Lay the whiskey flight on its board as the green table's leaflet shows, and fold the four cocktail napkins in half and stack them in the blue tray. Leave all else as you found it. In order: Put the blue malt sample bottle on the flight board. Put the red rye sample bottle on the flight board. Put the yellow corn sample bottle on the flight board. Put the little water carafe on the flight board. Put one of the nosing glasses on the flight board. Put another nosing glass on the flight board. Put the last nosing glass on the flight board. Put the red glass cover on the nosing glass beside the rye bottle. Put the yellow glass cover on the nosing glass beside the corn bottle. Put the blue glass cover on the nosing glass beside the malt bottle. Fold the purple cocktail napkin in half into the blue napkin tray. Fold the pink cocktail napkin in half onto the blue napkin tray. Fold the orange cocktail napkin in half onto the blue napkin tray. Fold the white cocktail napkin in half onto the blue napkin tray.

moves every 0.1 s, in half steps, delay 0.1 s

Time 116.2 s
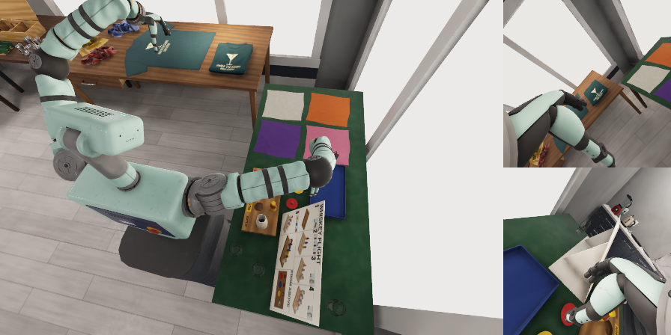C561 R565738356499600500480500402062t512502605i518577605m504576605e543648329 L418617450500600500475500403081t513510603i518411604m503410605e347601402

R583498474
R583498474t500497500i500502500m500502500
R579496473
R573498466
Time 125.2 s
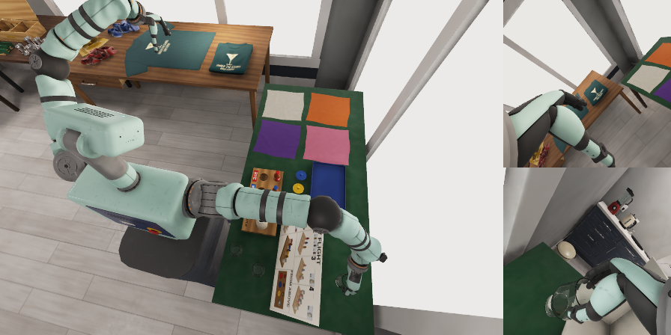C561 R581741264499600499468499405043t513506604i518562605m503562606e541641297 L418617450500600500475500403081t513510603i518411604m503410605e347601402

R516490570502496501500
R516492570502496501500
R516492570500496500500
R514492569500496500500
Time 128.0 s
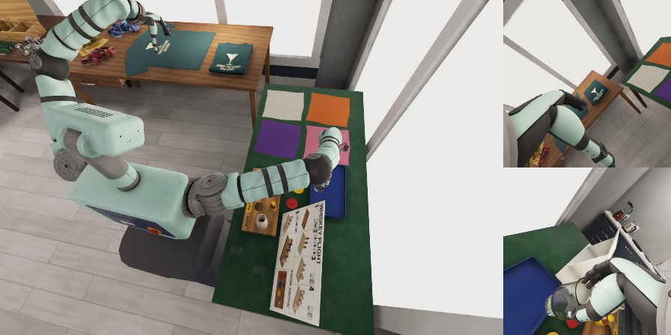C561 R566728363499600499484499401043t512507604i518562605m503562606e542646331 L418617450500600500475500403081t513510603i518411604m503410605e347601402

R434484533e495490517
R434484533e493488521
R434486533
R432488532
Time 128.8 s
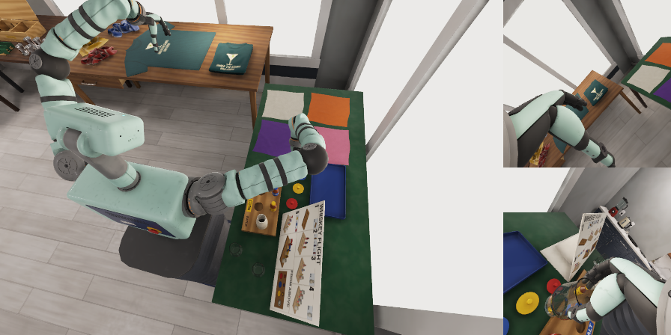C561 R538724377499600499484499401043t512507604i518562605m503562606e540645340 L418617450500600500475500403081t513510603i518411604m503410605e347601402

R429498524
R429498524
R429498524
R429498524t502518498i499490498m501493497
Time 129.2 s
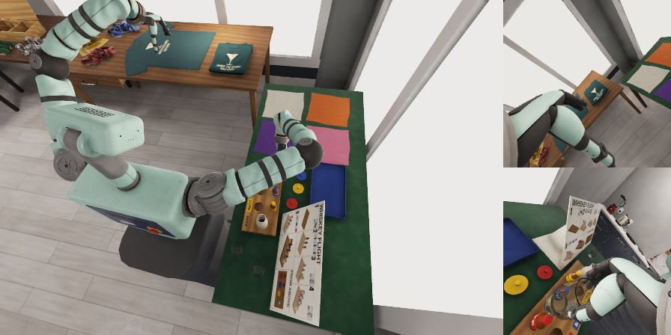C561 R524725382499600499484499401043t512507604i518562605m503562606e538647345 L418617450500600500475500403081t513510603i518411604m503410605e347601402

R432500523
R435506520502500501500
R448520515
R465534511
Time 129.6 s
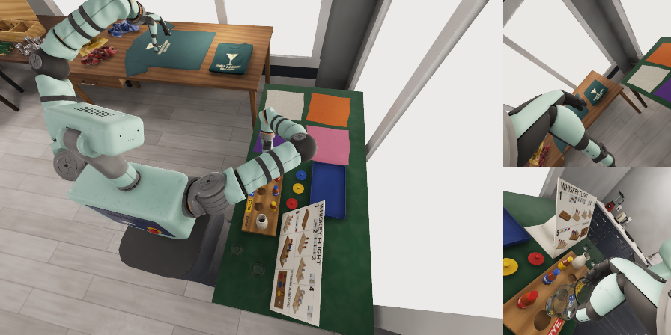C561 R508727388499600499484499401043t513506604i518562605m504562605e534652354 L418617450500600500475500403081t513510603i518411604m503410605e347601402

R481548505
R494558500
R499558497
R499550497
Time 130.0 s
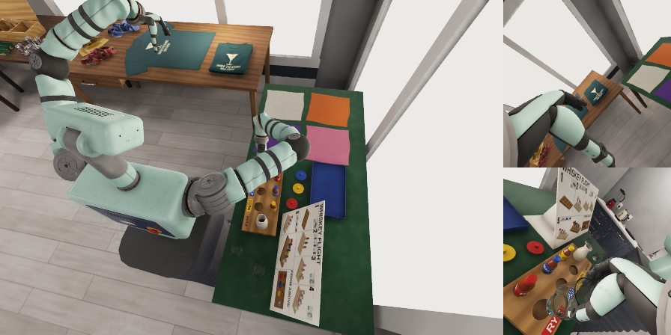C561 R504739389499600499484499401043t513506604i518562605m504562605e532660357 L418617450500600500475500403081t513510603i518411604m503410605e347601402

R499538497
R498528499
R498516499
R497508497
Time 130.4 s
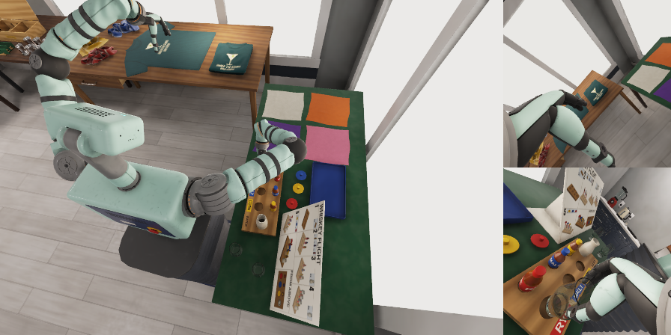C561 R505748389499600499484499401043t513506604i518562605m504562605e530665359 L418617450500600500475500403081t513510603i518411604m503410605e347601401

R497502497
hold
hold
R498496499
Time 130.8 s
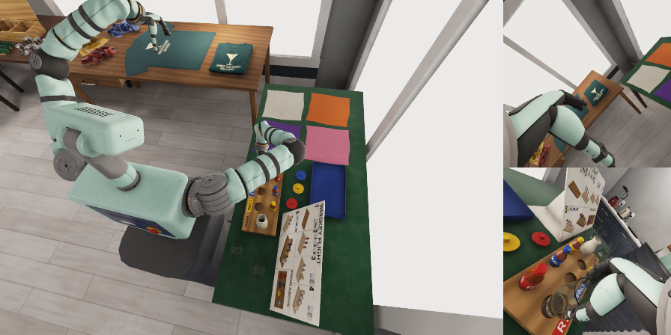C561 R504749389499600499484499401043t513506604i518562605m504562605e530665359 L418617450500600500475500403081t513510603i518411604m503410605e347601401

R500500500501500498500
R501502498t500518498
R499502497502500496500
R499504497
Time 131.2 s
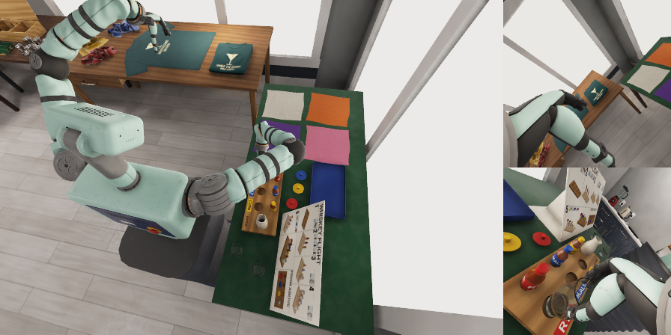C561 R505750389500600500484500401043t513506604i518562605m504562605e530666359 L418617450500600500475500403081t513510603i518411604m503410605e347601402

R499504497
R498504499
R498504499
R498502499
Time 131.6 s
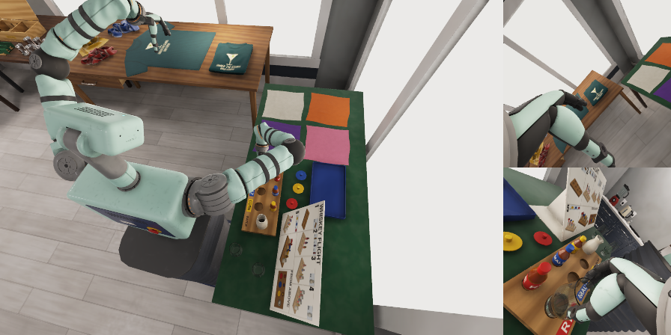C561 R505752389501600500484500401043t513506604i518562605m504562605e530667359 L418617450500600500475500403081t513510603i518411604m503410605e347601402

R498500499
hold
R497498497
hold
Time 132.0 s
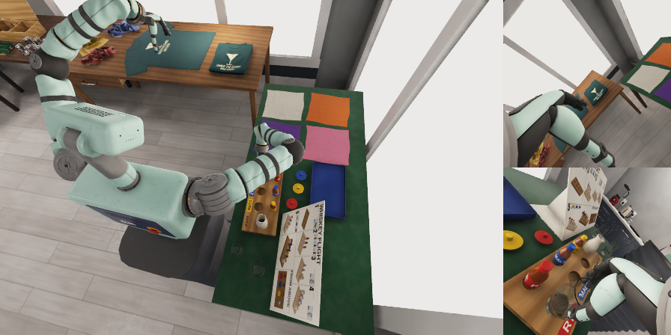C561 R505752390501600500484500401043t513506604i518562605m504562605e529667359 L418617450500600500475500403081t513510603i518411604m503410605e347601402

hold
R498498499
R498500499
R499502497
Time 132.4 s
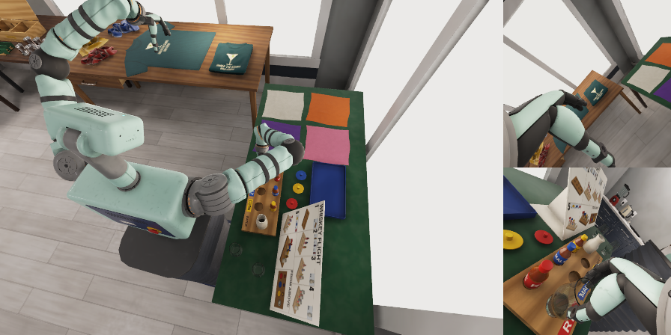C561 R505753389501600500484500401043t513506604i518562605m504562605e529668359 L418617450500600500475500403081t513510603i518411604m503410605e347601402

R499504497
R499504497
R499502497
hold
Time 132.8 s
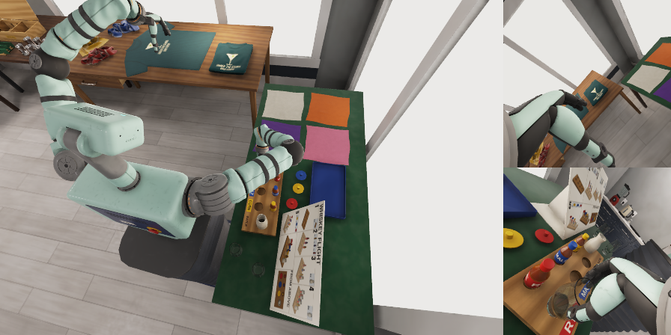C561 R505755389500600500484500401043t513506604i518562605m504562605e529669359 L418617450500600500475500403081t513510603i518411604m503410605e347601402

R498496499
hold
hold
Rt500514499i500492499m500495499
Rt500505500i500497500m500498500
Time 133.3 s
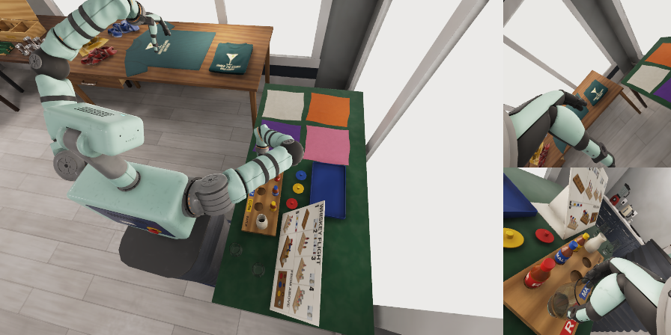C561 R505755389501600500484500401043t513506604i518562605m504562605e529669359 L418617450500600500475500403081t513510603i518411604m503410605e347601402

Rt500499500i500501500m500501500
Rt500499500i500501500m500501500
Rt500498500i500502500m500502500
Rt500498500i500502500m500502500
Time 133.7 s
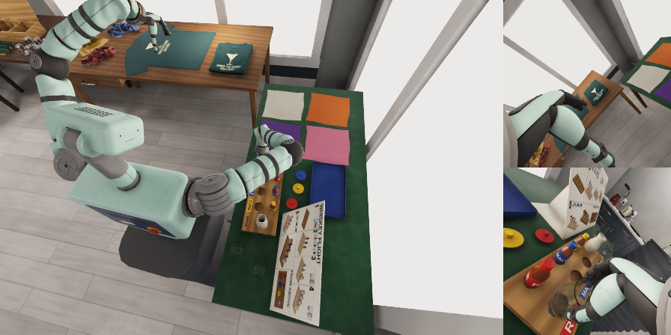C561 R505755389501600500484500401047t513504604i518564606m504564605e529669359 L418617450500600500475500403081t513510603i518411604m503410605e347601402

Rt500495500i500507500m500507500
Rt500491500i500514500m500514500
Ri500514500m500514500
Rt500497500
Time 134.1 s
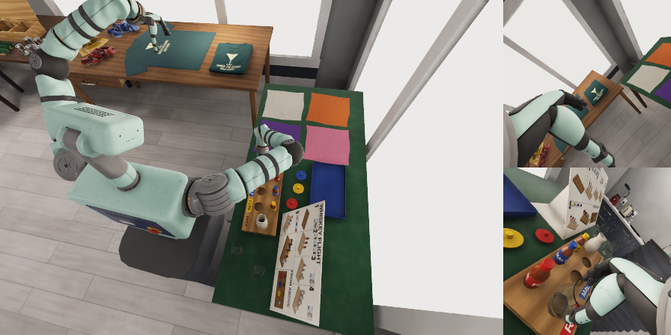C561 R505755389501600500484500401064t513497605i518574606m504574606e529669359 L418617450500600500475500403081t513510603i518411604m503410605e347601402

Rt500502500
hold
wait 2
R498496499
R499494502
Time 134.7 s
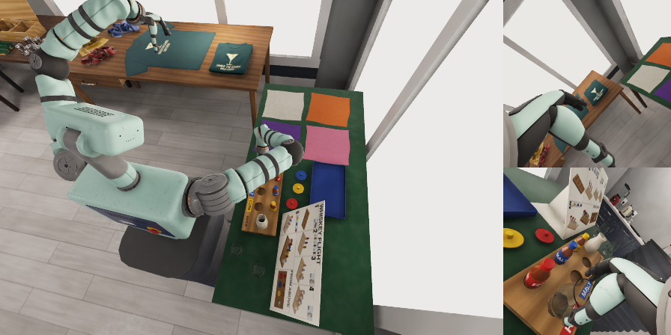C561 R505755389501600500484500401070t513498605i518580606m504580606e529669359 L418617450500600500475500403081t513510603i518411604m503410605e347601402

R499490502
R498484504
R498478504
R499472502
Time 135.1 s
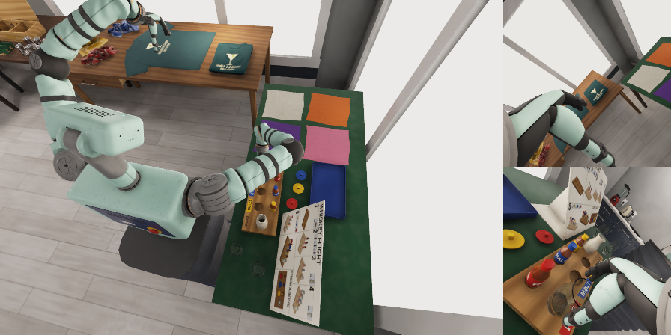C561 R505752390500600500484500401070t513498605i518580606m504580606e529667360 L418617450500600500475500403081t513510603i518411604m503410605e347601402

R499466502
R498460499
R499450497
R499440497
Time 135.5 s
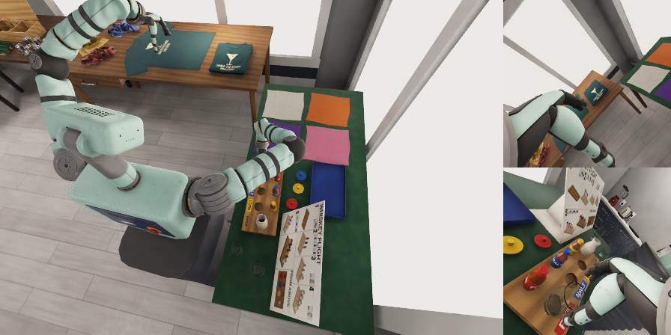C561 R505743391501600500484501401070t513498605i518580606m504580606e531661358 L418617450500600500475500403081t513510603i518411604m503410605e347601402

R499434497498500499500
R498432499
R498438499
R499448497
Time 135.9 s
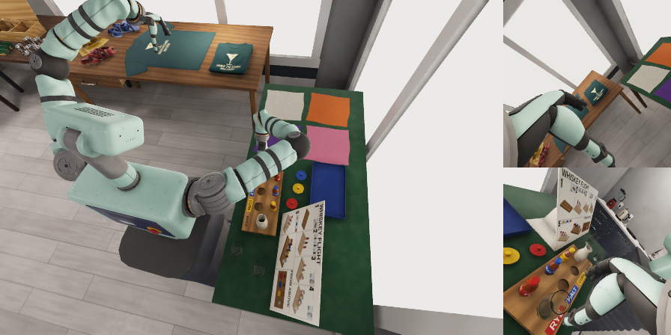C561 R505729391501600500484500401070t513498605i518580606m504580606e533653356 L418617450500600500475500403081t513510603i518411604m503410605e347601402

R499462497
R498476499
R498488499
hold
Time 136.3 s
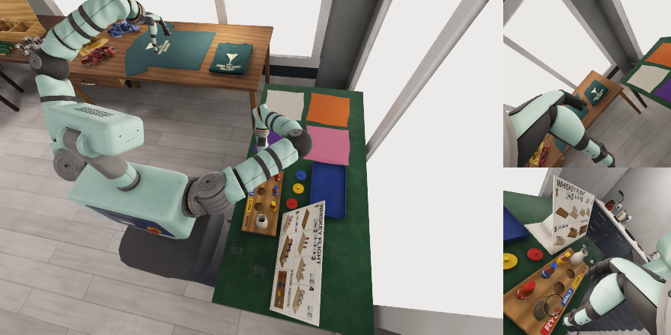C561 R506724391501600500484500401070t513498605i518580606m504580606e533649355 L418617450500600500475500403081t513510603i518411604m503410605e347601402

hold
hold
B501501497
B503504491
B505507483
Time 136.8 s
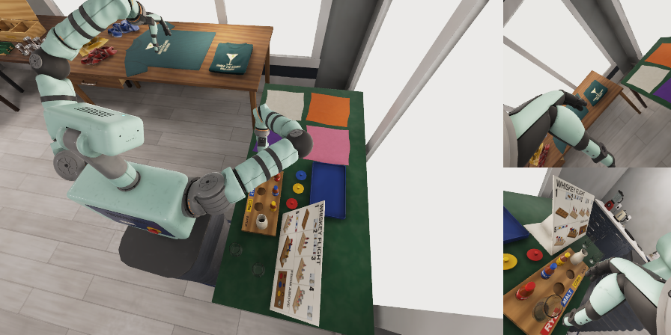C561 R506724390501600500482500402070t513498605i518580606m504580606e533649355 L419617450500600500474500403081t513510603i518411604m503410605e348601403

B507510476
B509513470
R496496500 B511516465
B513518459
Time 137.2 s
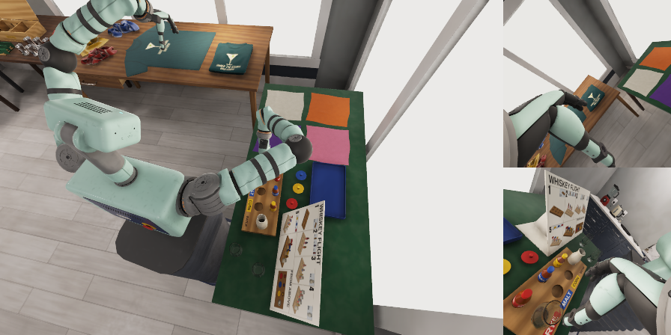C561 R507724387501600500475500403070t513498605i518580606m504580606e532650351 L425617454500600500467500406081t513510603i518411604m503410605e350601410

B515520452
B517523446
B519525442
B521526438
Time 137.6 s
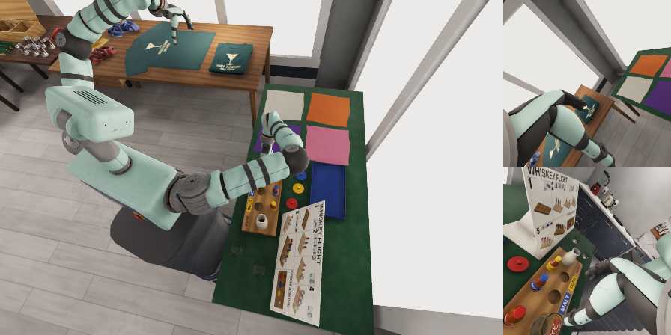C561 R509724380501600500461500408070t513498605i518580606m504580606e528649341 L438617459500600500453500412081t513510603i518411604m503410605e357601426

B522528433
B523530429
B524531426
B525532423
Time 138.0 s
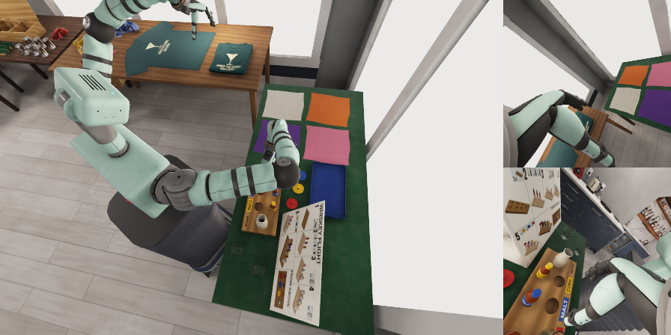C561 R510724370501600499440500420070t513498605i518580606m504580606e518650326 L460617463500600500433500426081t513510603i518411604m503410605e375601453

B526533421
B527534419
B527534418
B527534418
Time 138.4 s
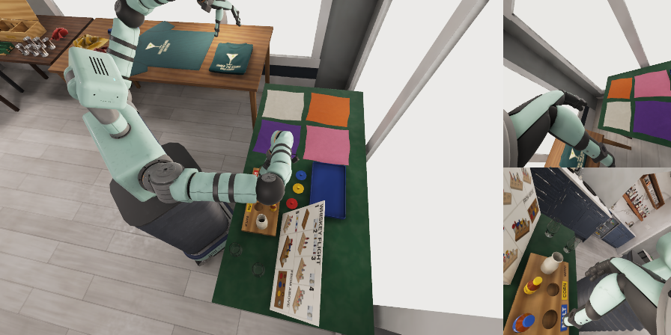C561 R508724359500600499422500438070t513498605i518580606m504580606e505650315 L483617462500600500417500445081t513510603i518411604m503410605e398601473

B527534418
B527534418
B527533419
B526533421
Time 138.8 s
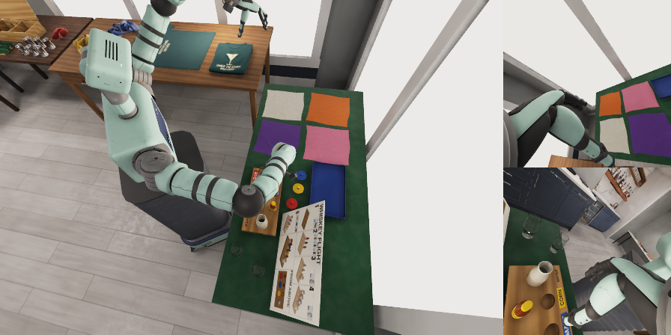C561 R503724349500600499409500460070t513498605i518580606m504580606e489649307 L505617455500600500405500467081t513510603i518411604m503410605e426601487

B525532424
B524531427
B523530429
B522528433
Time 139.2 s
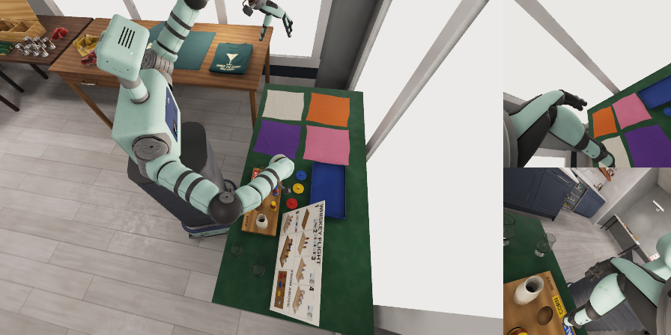C561 R497724342500600499402500482070t513498605i518580606m504580606e473649303 L523617444500600500401500490081t513510603i518411604m503410605e453601493

B520526437
B518524442
B517522448
B515520453
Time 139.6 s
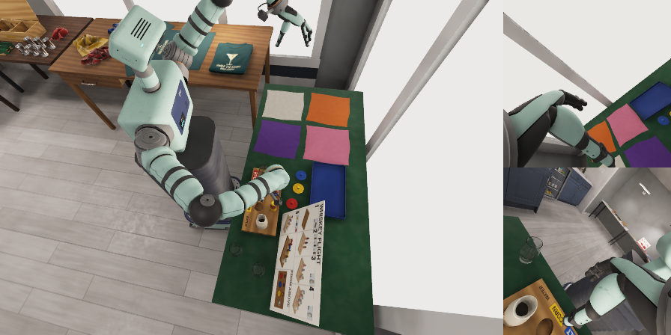C561 R492724337500600499400500498070t513498605i518580606m504580606e463649303 L534617434500600500400500506081t513510603i518411604m503410605e470601494

B513518458
B511516464
B509513471
B507510478
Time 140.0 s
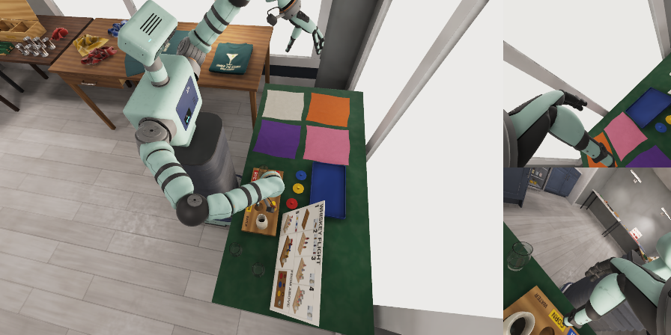C561 R487724334500600499401500511070t513498605i518580606m504580606e453649304 L542617424500600500402500519081t513510603i518411604m503410605e489601492

B505507484
B503504490
hold
hold
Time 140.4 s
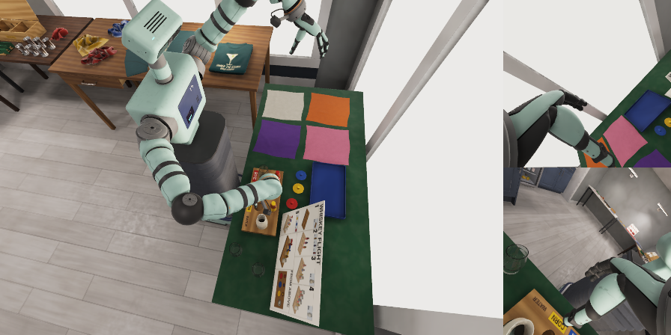C561 R485724333500600499401500514070t513498605i518580606m504580606e450649304 L543617422500600500403500523081t513510603i518411604m503410605e493601491

hold
hold
hold
hold
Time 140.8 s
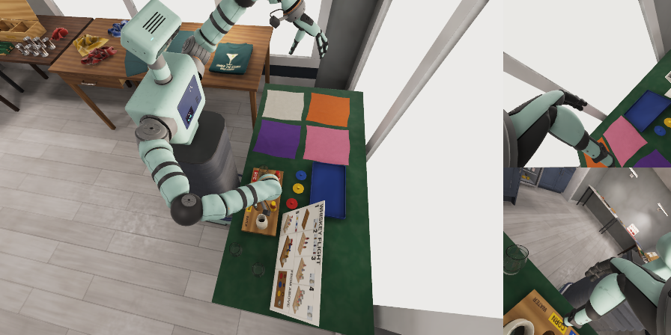C561 R485724333500600499401500514070t513498605i518580606m504580606e451649304 L543617421500600500403500523081t513510603i518411604m503410605e493601491

R500498504
R500502511505502498500
R502510520511504494500
R506516533517508490500
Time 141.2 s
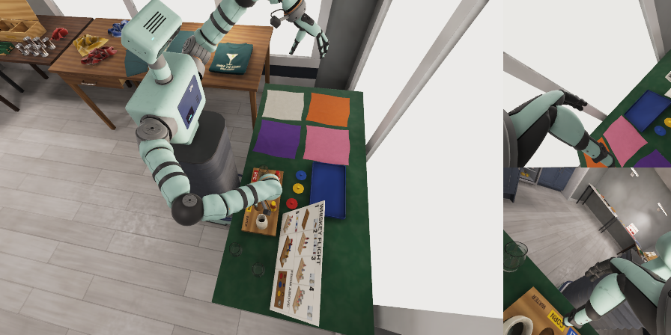C561 R486725334501600502401500515070t513498605i518580606m504580606e451650304 L543617421500600500403500523081t513510603i518411604m503410605e493601491

R508520547523512486500e493522495
R514522560531518483500e490524493
R522522572536526481500e489534495
R529516580542534478500e482540492
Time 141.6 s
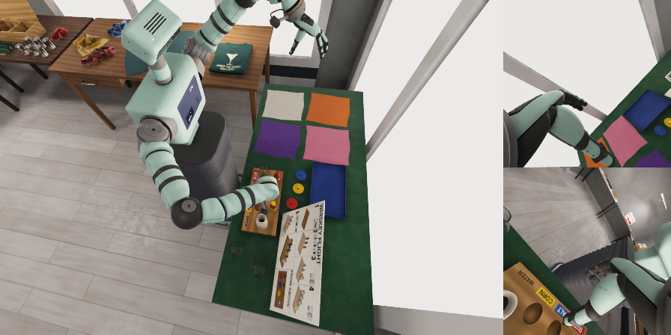C561 R490731348515596524405507530070t513498605i518580606m504580606e448657303 L543617421500600500403500523081t513510603i518411604m503410605e493601491

R539506584546546478500e474544489
R547496583551556478500e470552489
R560480573553568481500e463554491
R571466554556580485500e456554490
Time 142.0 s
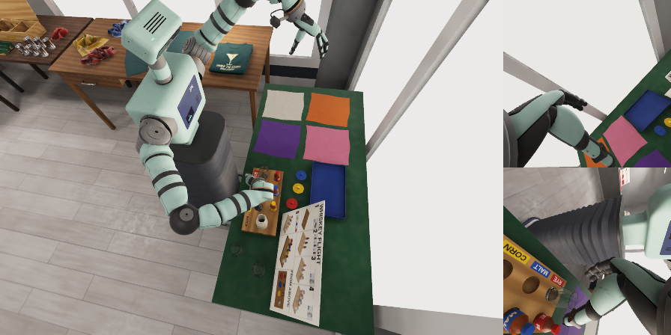C561 R500731365539582543422504563070t513498605i518580606m504580606e444665301 L543617421500600500403500523081t513510603i518411604m503410605e493601491

R577456528559588490500e452554491
R581448497560596497500
R581444463561602504500
R569450429561606510500
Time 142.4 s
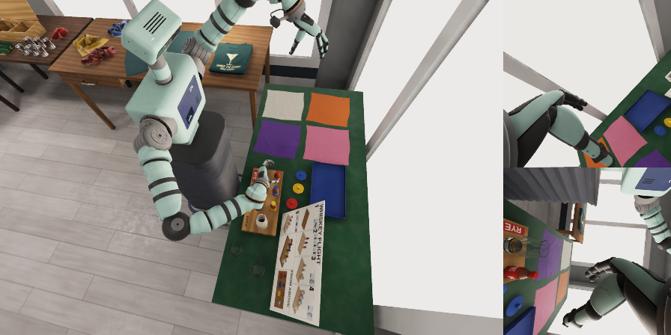C561 R519721368570562535479471593070t513498605i518580606m504580606e434676300 L543617421500600500403500523081t513510603i518411604m503410605e493601491

R551462400559608519500
R526476376560606523500
R497494362558602527500e423544507
R468512359556598532500e422540510
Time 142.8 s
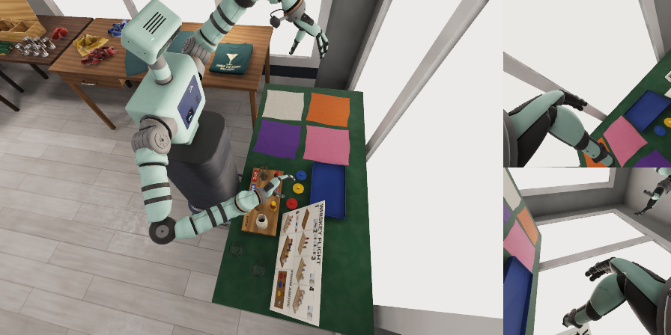C561 R528715339573569500560436549070t513498605i518580606m504580606e416687299 L543617421500600500403500523081t513510603i518411604m503410605e493601491

R440528364550592536500e423534513
R417538378545584538500e425526514
R401542395539576540500e429518514
R391540415533568540500e435512514
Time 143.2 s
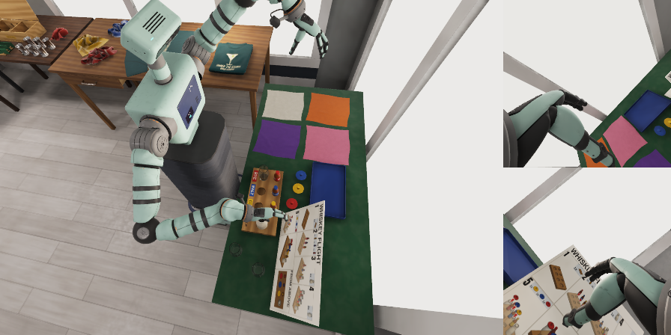C561 R510724311545589490586454480070t513498605i518580606m504580606e399691301 L543617421500600500403500523081t513510603i518411604m503410605e493601491

R387536433528560538500e440508514
R389528449522552535500e447504512
R396520463516542533500e454500511
R410512473514534530500e461496510
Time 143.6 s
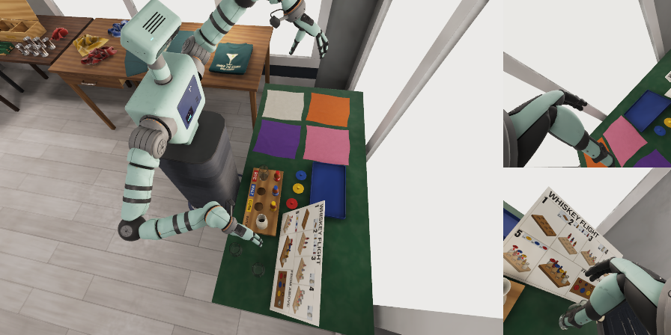C561 R486731298516599495579484441070t513498605i518580606m504580606e386692304 L543617421500600500403500523081t513510603i518411604m503410605e493601491

R423506481510528524500e471494507
R439502490507520520500e478496506
R457500495505512515500e486496503
R477498499503508508500e493498501
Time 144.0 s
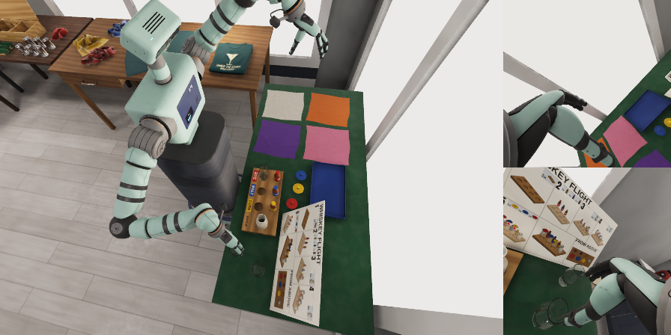C561 R472733295501600500570499429070t513498605i518580606m504580606e380691305 L543617421500600500403500523081t513510603i518411604m503410605e493601491

R491498501
R497496501499500502500
hold
hold
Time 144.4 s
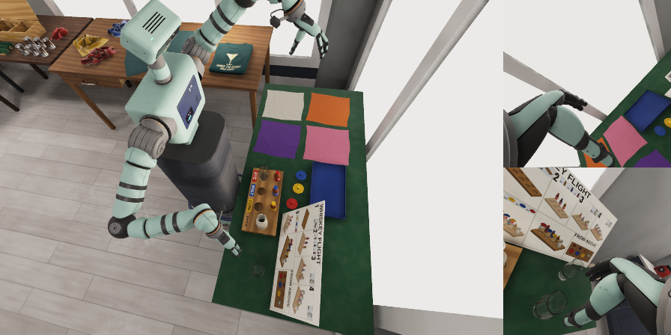C561 R471733295500600500569500428070t513498605i518580606m504580606e380691305 L543617421500600500403500523081t513510603i518411604m503410605e493601491

R498504504
R499512502498500499500
R499524502
R501538503
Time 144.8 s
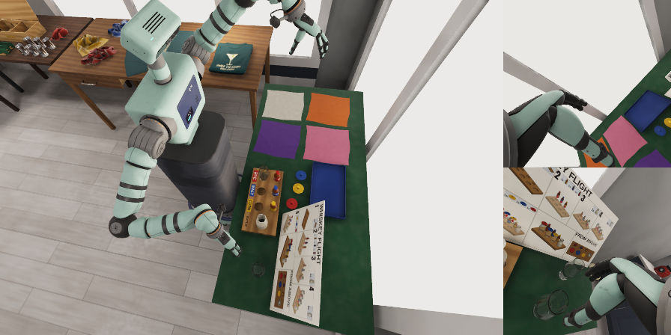C561 R471736295500600500569500428070t513498605i518580606m504580606e380693306 L543617421500600500403500523081t513510603i518411604m503410605e493601491

R503550503499500497500
R502554501
R500548500498500499500t500504501i500499500m500499500
R499538502t500501500
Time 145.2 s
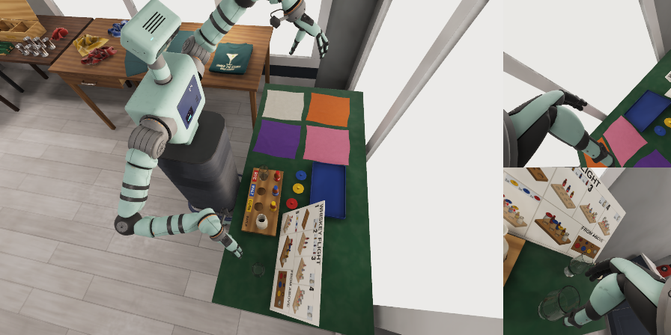C561 R472748295501600499569499428069t513499605i518580606m504580606e380699310 L543617421500600500403500523081t513510603i518411604m503410605e493601491

R498530504t500503500
R499526502t500507501i500496501m500498500
R499522502t500499500i500501500m500500499
R499518502t500504500i500497500m500498500
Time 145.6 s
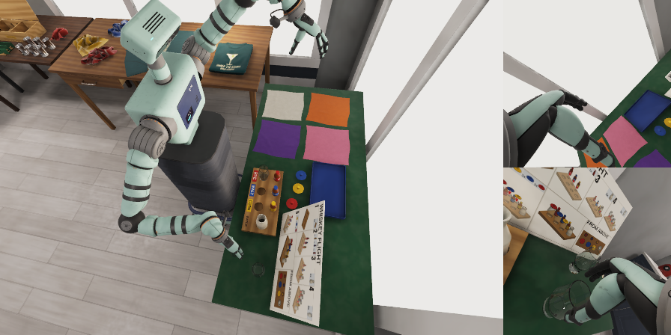C561 R472755295501600499569499428063t513503605i518578606m504579605e381702312 L543617421500600500403500523081t513510603i518411604m503410605e493601491

R498510504t500497499i500502499m499500500
R498504504t500501500i500501500m500499500
R499502502t500496499i500501499m500501500
hold
